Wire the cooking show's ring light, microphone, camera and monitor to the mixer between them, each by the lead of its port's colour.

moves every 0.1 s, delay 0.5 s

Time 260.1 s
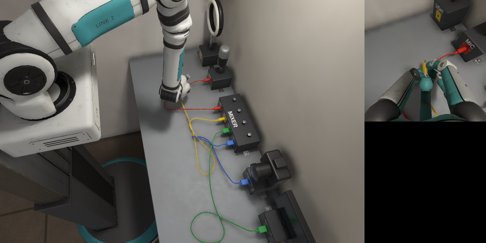C559 R499713433519568571542560432017t500516625i516495646m509509645r513483590l489495645e488569389

R499500529500520500500
R503502530500520500500
R507503531500519500500
R510504532499519500500
R512504532499520500500
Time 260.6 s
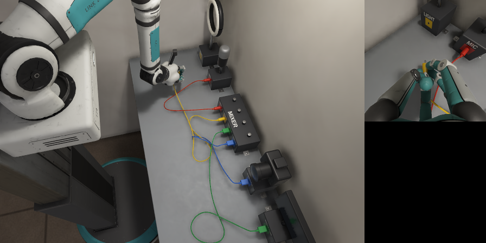C559 R495712447543568560516560421017t500517624i516495646m509509645r513483591l489495645e468568409

R513504533500520500500
R514506532500519500500
R521507528500517500500
R528508522500516500500
R528507514500511500500
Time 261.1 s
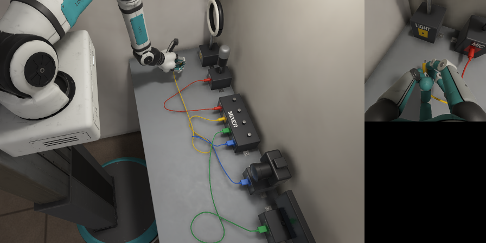C559 R498714464561568541487559420017t500516625i516495646m509509645r513483591l489495645e452572418

R522505507500506500500
R512501501501503500500
R503499499
hold
hold
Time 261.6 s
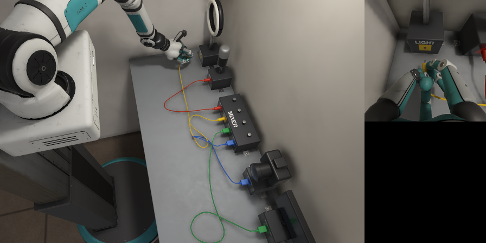C559 R509718480571568518462559429017t500517624i516495646m509509645r513483591l489495645e448587420

Rm492492496l510505496
Rm486484486l520508486
hold
Rl519509485
Rm485487486l517510486
